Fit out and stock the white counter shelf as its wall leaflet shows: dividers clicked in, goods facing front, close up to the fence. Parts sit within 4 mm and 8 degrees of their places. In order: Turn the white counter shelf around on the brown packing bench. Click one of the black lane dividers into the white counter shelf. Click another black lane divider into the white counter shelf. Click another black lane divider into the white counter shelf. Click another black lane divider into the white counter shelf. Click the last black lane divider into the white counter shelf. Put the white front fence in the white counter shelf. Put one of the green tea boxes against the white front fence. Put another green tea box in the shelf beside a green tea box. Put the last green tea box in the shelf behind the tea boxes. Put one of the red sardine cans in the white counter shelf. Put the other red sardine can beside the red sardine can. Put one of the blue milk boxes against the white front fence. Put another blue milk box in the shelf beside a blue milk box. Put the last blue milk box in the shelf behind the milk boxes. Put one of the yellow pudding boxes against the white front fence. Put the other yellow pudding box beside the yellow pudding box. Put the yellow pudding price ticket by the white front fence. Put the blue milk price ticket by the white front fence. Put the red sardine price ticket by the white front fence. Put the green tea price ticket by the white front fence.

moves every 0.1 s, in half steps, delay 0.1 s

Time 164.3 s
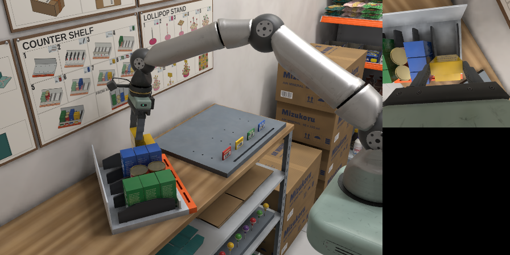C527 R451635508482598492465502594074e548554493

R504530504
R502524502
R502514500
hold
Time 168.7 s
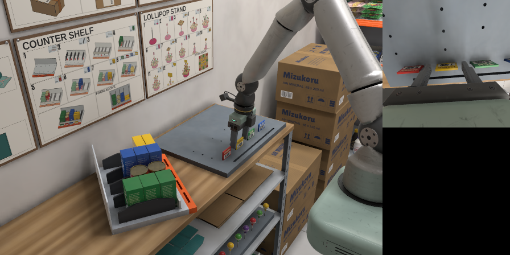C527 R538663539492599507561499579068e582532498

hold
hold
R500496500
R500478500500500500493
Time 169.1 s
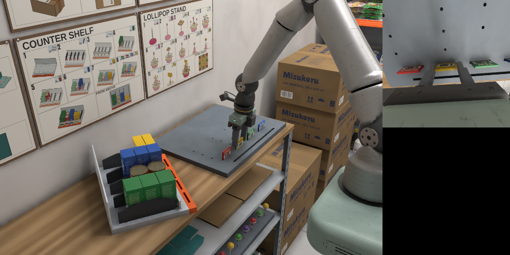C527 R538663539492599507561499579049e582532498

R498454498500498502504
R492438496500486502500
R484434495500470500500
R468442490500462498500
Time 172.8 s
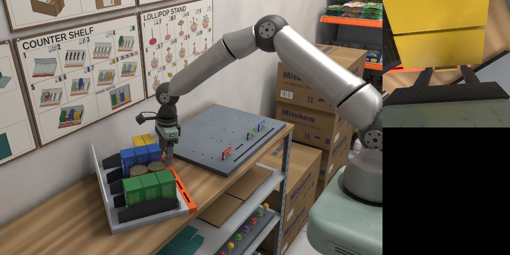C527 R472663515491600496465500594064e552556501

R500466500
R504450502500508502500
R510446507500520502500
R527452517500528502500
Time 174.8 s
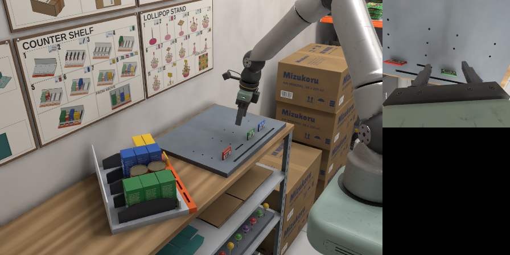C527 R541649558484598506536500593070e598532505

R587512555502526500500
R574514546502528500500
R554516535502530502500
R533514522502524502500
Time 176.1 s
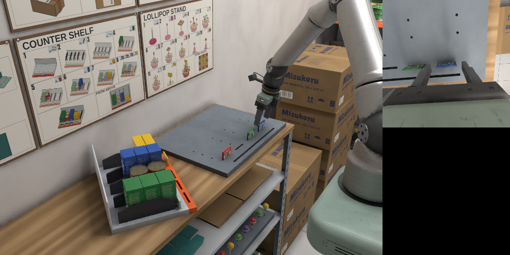C527 R564658573484598513561500579070e605536511

R500512500
R500504500
R500502500
R500500500500500500472
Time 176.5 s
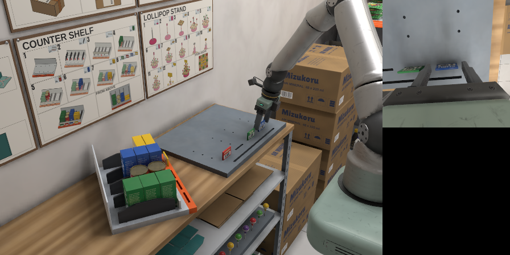C527 R564662572484598513561500579070e605538512

R500500500
hold
hold
R500496500
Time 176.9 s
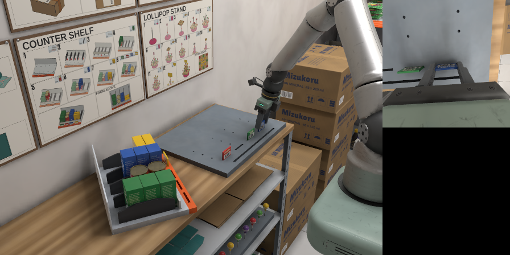C527 R564663572484598513561499579049e605538512

R500478500
R498454498500500500504
R488434491
R475426481500498500500
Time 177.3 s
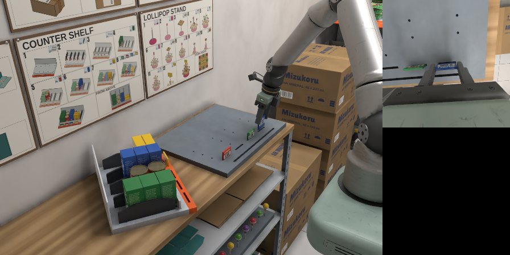C527 R563656572484598513561499579049e606535510

R458438464500484500500
R443458449498470500500
R431474438498466500500
R421484432500468500500
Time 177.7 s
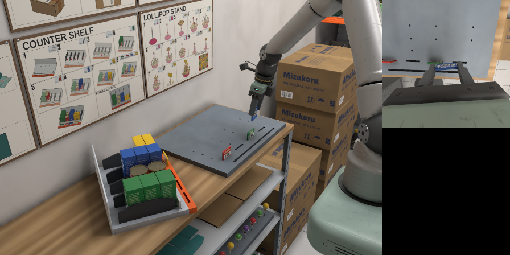C527 R553643563482598511549500587049e605528501

R418496428500472500500e477494487
R418502430500474500500
R418508430500476500500
R418512430500478500500
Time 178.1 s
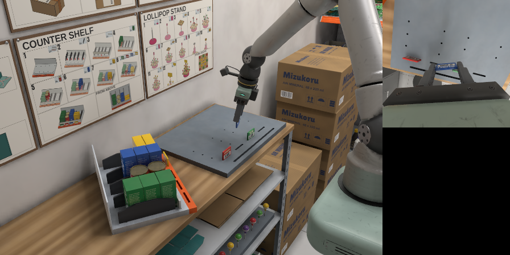C527 R537643549481598507531499595049e599526498

R418516430498476500500
R420516430498474500500
R420516430500478500500
R420516430500482500500
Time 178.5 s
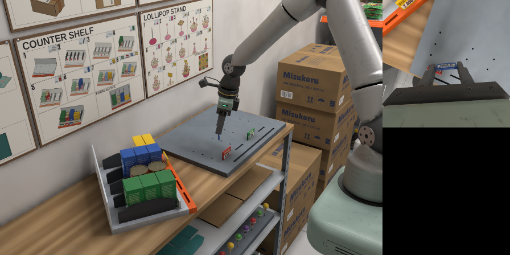C527 R517646531480598502511500599049e589528497

R420516430500482500500
R420518430500482500500
R418518430500480502500
R420520430500478502500
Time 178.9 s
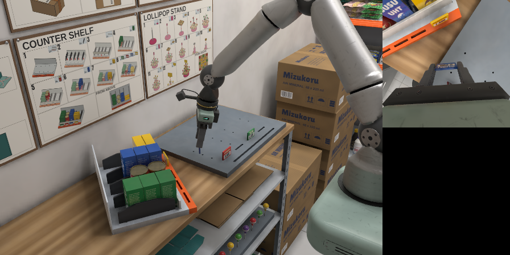C527 R501649518480598500499500600049e577532495

R422520430500474500500
R425522432500470500500
R443522449500468500500
R462520466500472500500
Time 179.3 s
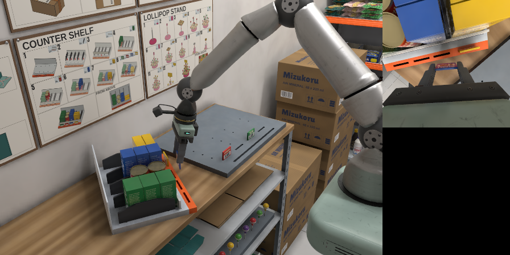C527 R482655501481598495476500597049e564538493

R481512483500482502500
hold
hold
hold
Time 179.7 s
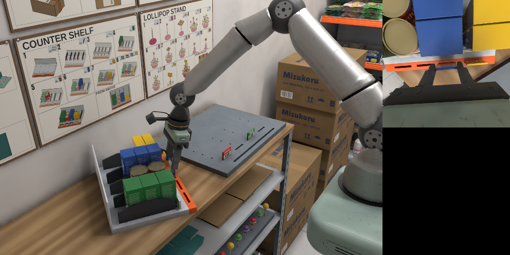C527 R479657497481598493465500594049e560542495

R500504502
R502508502500500502500
R500512500
R500514500
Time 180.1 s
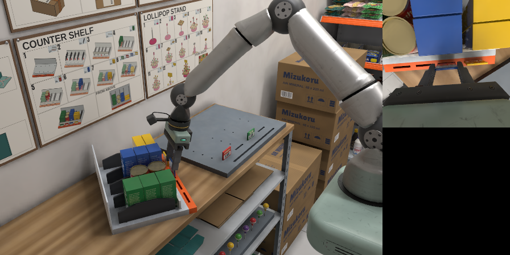C527 R479658498480598493465499594049e560543495

R500516500
R500518500
R500516498
R500512500
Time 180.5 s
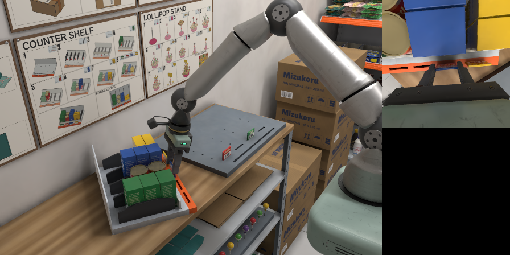C527 R479662498480598493465499594049e559544496

R500506500
hold
hold
R500500500
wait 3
R500500500500500500515
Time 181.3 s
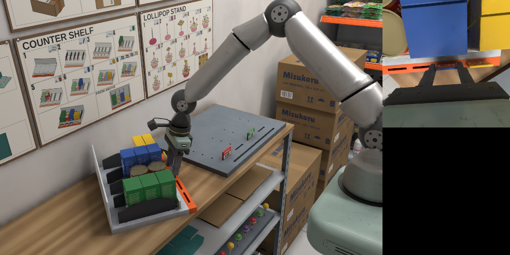C527 R479663498480598493465499594049e558545496

hold
hold
hold
R500492500
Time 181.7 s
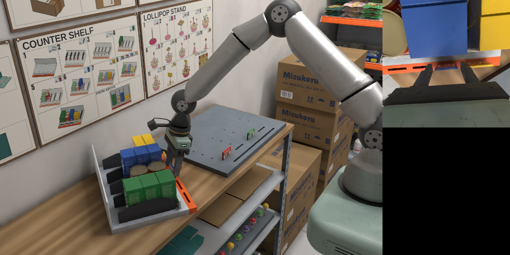C527 R479663498480598493465499594064e558545496

R500472500
R504452502
R514438507
R527438513500494498500
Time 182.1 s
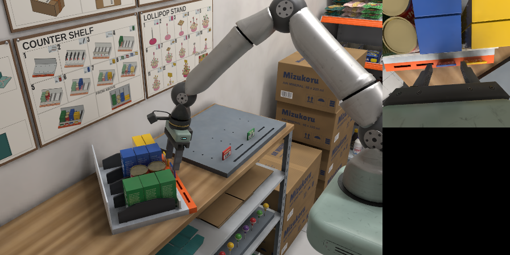C527 R479657498480598493465499594064e561542495

R547456523502480492500
R566476536505470488461
R584492542505468488500
R596504547505470490500
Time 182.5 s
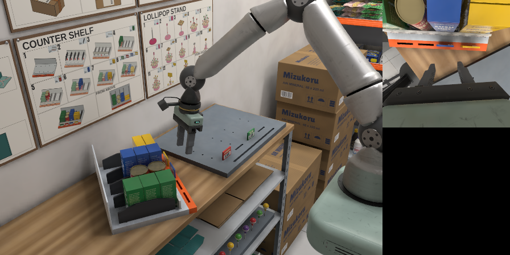C527 R492647504487599493451499587035e570536496

R598512549504474492500
R595518551506476492500
R593522551507474490500
R584524544507472490500
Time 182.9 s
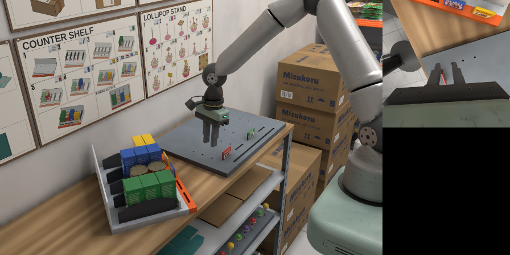C527 R513649515494600496434499575025e582532499

R564524533508472492500
R539520520506478494500
R516512509504488496500
hold
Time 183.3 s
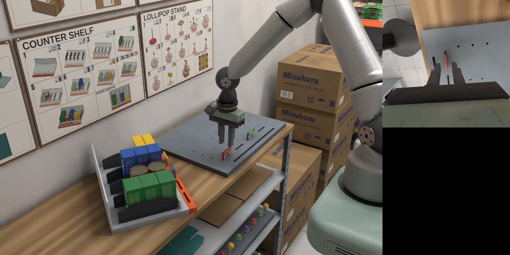C527 R525654522499600500421500561025e587532501

hold
hold
R500514500500502500500
R500528500
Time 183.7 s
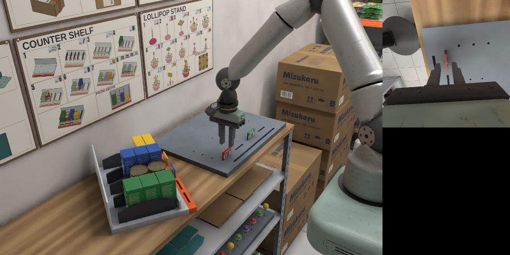C527 R525654522500600500421500561025e587532501

R500534500
R500532500
R500522498
R500512500
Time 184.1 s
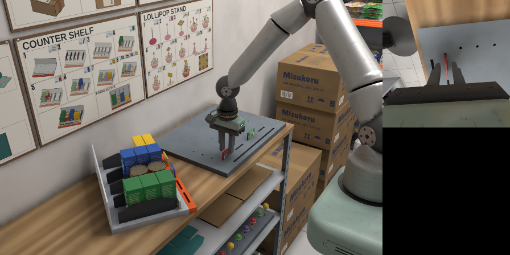C527 R525662522500600500421500561025e584535504

R500506500
hold
hold
R500498500500500500475
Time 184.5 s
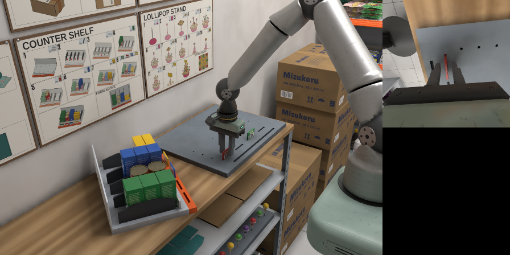C527 R525663522500600500421500562025e583536504

hold
hold
hold
R500496500
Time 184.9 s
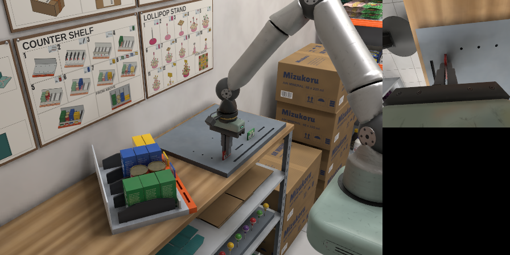C527 R525663522500600500421500562004e583536504

R500478500e516492499
R500458498500498500500e524482491
R498444494500486500500e527476481
R495442484498474500500e525474479
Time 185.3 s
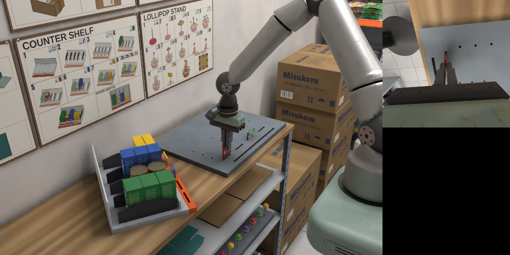C527 R525656521500600500420499560004e586534503

R492450468498466500500e519476479
R487466449500464500500e509480478
R482486429500464500500
R476498417500464500500
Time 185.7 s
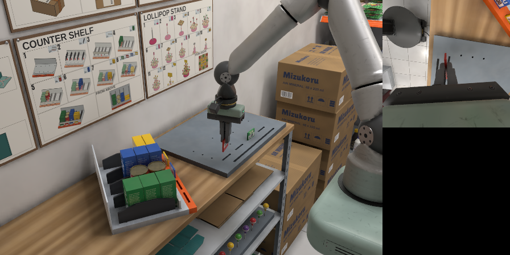C527 R523647515500600500409500541004e590529498

R468508416500466500500
R462512422500464500500
R451514433498464500500
R441514445500464500500
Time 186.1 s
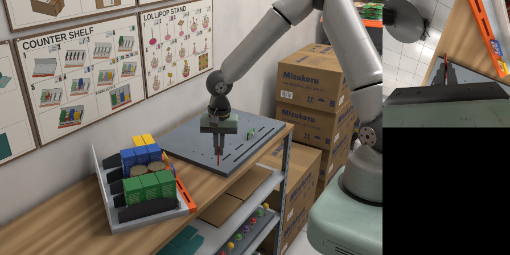C527 R517648497500600500401500514004e584529495

R426514458500466500500
R418514468500466500500
R411518475500468502500
R409520479500470502500
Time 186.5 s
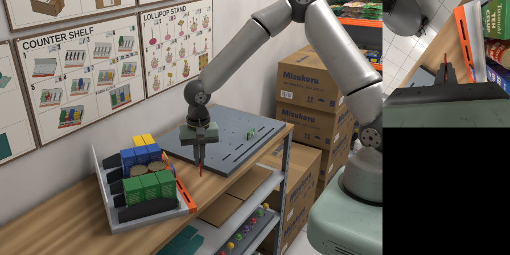C527 R499652486500600500401500484004e571536497

R429524484500474500500
R454524490500478500500
R478514497500486502500
R494504500
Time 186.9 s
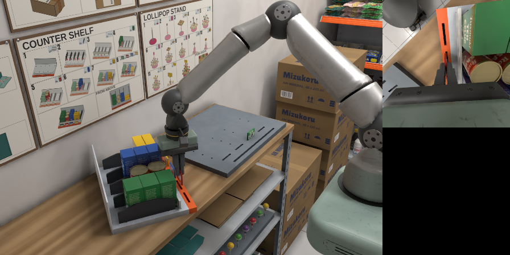C527 R485657483500600499406500466004e559547499

hold
R500500500
hold
R500504500
R500508498500498500500
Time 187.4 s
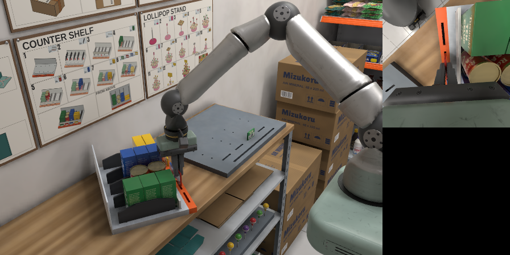C527 R485657483500600499406499465004e558548499

R500514498
R500516500
R500516500
R500516500
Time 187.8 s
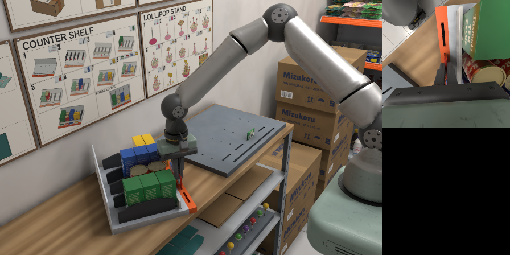C527 R485660483500600499407500464004e557549499

R500516500
R500514500
hold
hold
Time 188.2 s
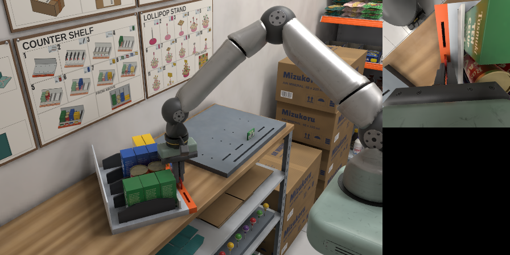C527 R485663483500600500407500464004e556551499

R500502500500500500515
hold
hold
hold
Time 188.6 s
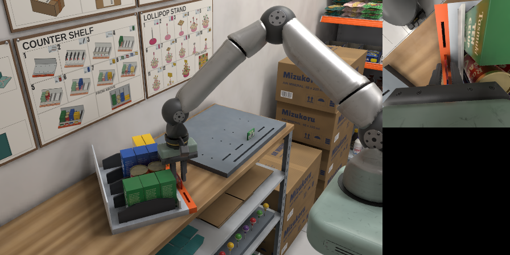C527 R485663483500600500407500464019e556550499

R500496500
R500478500
R502454502
R512438507500502500500e534470500
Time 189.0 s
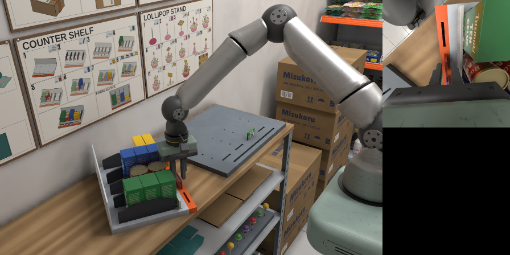C527 R485661483500600500407499464019e557549499

R525434513500506500500
R553446527500518500500
R574464538500528500506
R588482547500530498500
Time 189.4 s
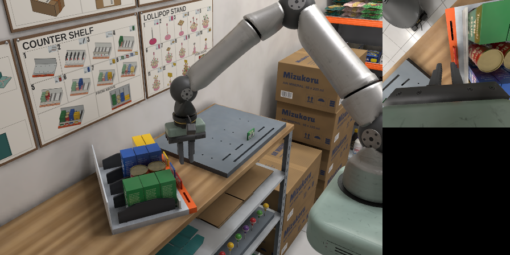C527 R493647487499600500404499474019e567540498

R591496551500528498500
R593504553498528500500
R591506555498530500500
R587508563500532498500
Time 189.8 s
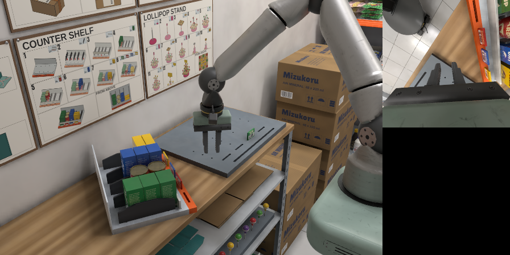C527 R514646499499600500400499496025e583531498

R582508570500532498500
R574508578500532500500
R570508582500532500500e545500516
R561508587500530500500e539506522
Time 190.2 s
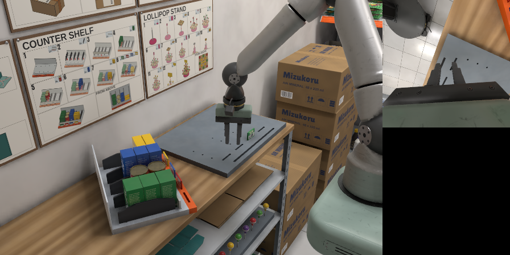C527 R531648515499600500402499521025e594528498

R553508593500530500500e533512526
R547510595500528498500e526518529
R545510597500524498500e524524531
R543512598502522500500
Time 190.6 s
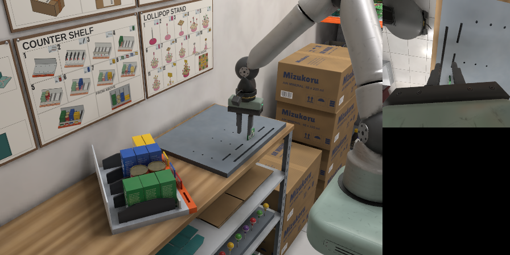C527 R543650535500600499409500542025e602530503

R539514594502524500500
R530518574500526500500
R521520551500524500500
R511512527502516500500
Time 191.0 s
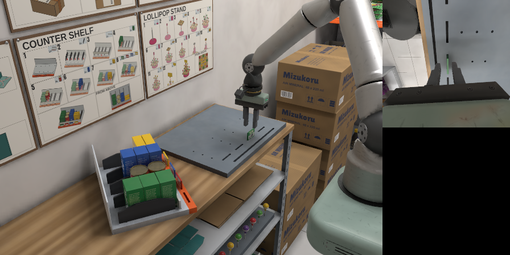C527 R551653553499600499418500558025e606536511

hold
hold
hold
R500514500
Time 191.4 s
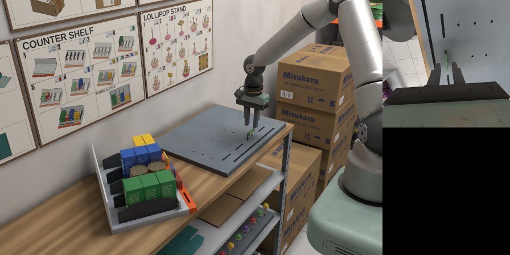C527 R551654555499600500421499562025e606538512

R500528498
R498534498
R498532500
R500522500
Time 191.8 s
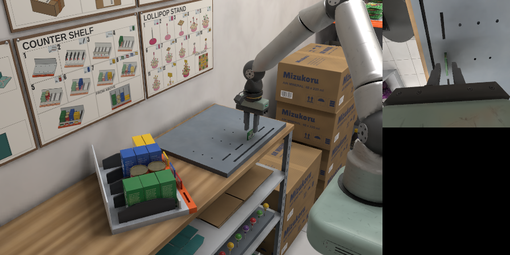C527 R551660555499600500421500561025e605540514

R500512500
hold
R500502500
R500500500500500500475
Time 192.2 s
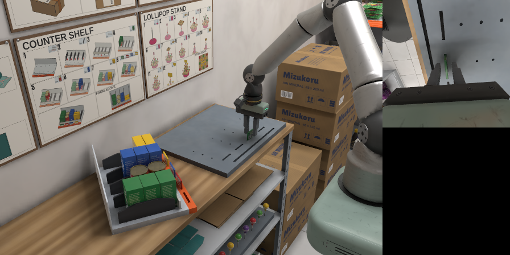C527 R551663555499600500421499562025e604542515

hold
hold
hold
R500496500
R500480500
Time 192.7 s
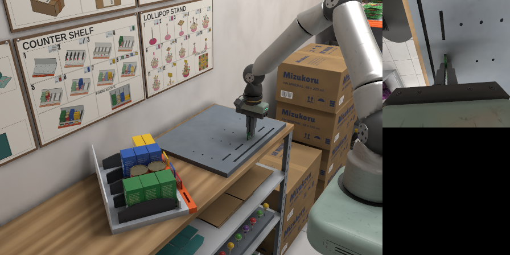C527 R551663555499600500421499562004e604542515

R500464498500498500500
R494462492500486500500
R487468481498474498500
R472476458498468500500
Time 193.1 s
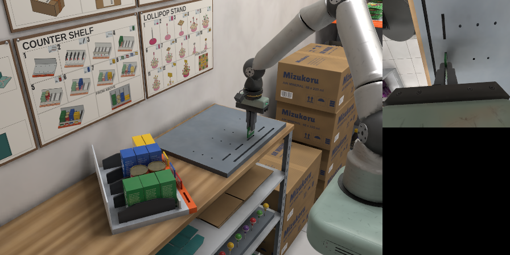C527 R551657555499600500420499560004e605538513

R457482438500468500500
R448488423500470500500
R442494417500474500500e473488483
R442496417500478500500
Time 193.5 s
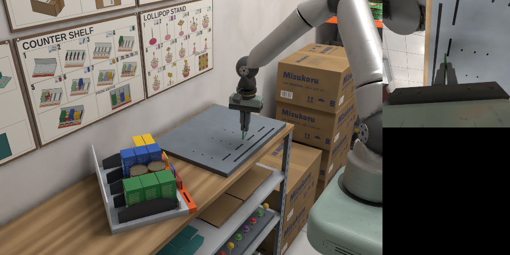C527 R544652544500600500408500539004e602535508

R440498417500480500500
R440500415500482500500
R442502415500482500500
R442502417498480500500
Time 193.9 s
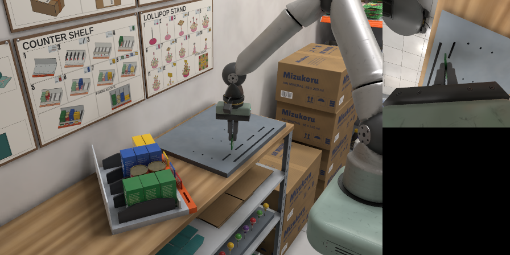C527 R531652526500600500403500523004e594533504

R442504417498480500500
R442504417500482502500
R442502415500484502500
R442502415500484500500
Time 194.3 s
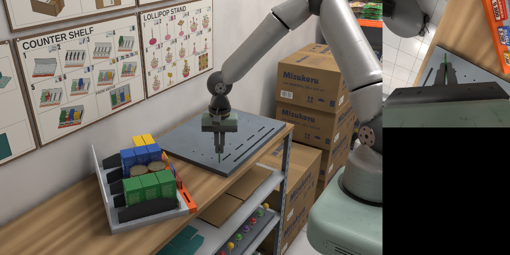C527 R516653505500600500400500507004e583533500

R440504417500482500500
R440506417500480500500e445520487
R442508417500480500500
R444508419500476500500
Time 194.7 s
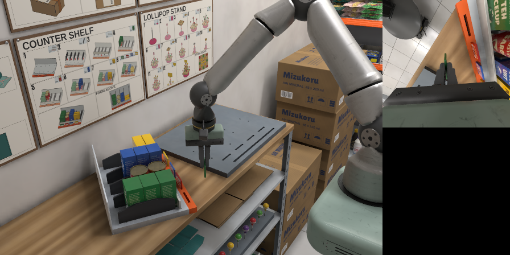C527 R503653486500600500400500493004e571536496

R446510421500470502500
R459512440500470502500
R474514461500472500500
R487508481498482500500
